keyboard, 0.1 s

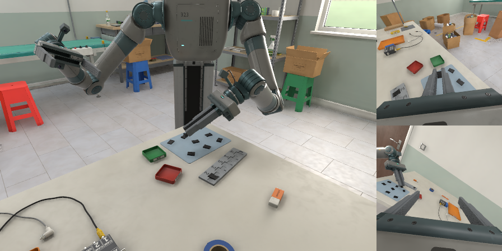R -339 180 707, 67 14 -73, -63 -41 -66, 128. L 4 374 675, -80 55 -26, -31 0 95, 15. Camera 1245, 0 47 88, 100 -1 0

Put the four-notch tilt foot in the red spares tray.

L> a8 f2 s20 q1 x14
